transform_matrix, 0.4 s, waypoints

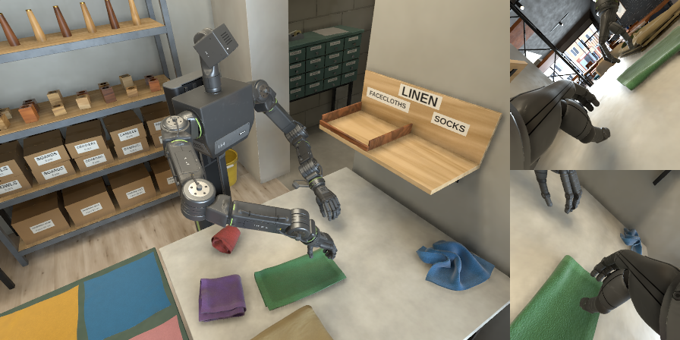R 601 -116 81, -4 -7 -100, 50 86 -8, 39, tips 12 13 104, 18 65 106, 3 65 105, -11 66 102, -24 68 92. L 523 72 58, 42 -22 -88, -78 41 -47, 40, tips 12 -13 105, 18 -65 105, 3 -66 105, -11 -66 102, -23 -68 92. Base. Camera 921 -705 907, -57 58 -58, 75 66 -8
right matrix: -0.865 0.500 -0.041 0.601 0.501 0.862 -0.072 -0.116 -0.001 -0.083 -0.997 0.081; gripper: 0.039; thumb: 0.012 0.013 0.104; index: 0.018 0.065 0.106; middle: 0.003 0.065 0.105; ring: -0.011 0.066 0.102; little: -0.024 0.068 0.092
left matrix: -0.464 -0.782 0.416 0.523 -0.886 0.407 -0.224 0.072 0.006 -0.472 -0.882 0.058; gripper: 0.040; thumb: 0.012 -0.013 0.105; index: 0.018 -0.065 0.105; middle: 0.003 -0.066 0.105; ring: -0.011 -0.066 0.102; little: -0.023 -0.068 0.092
base: 0.000 0.000 0.000

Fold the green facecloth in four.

right matrix: -0.890 0.452 -0.060 0.617 0.456 0.884 -0.104 -0.085 0.006 -0.120 -0.993 0.058; gripper: 0.040; thumb: 0.013 0.014 0.104; ring: -0.011 0.065 0.102
left matrix: -0.464 -0.782 0.416 0.523 -0.886 0.407 -0.223 0.072 0.005 -0.472 -0.882 0.058; little: -0.023 -0.067 0.092
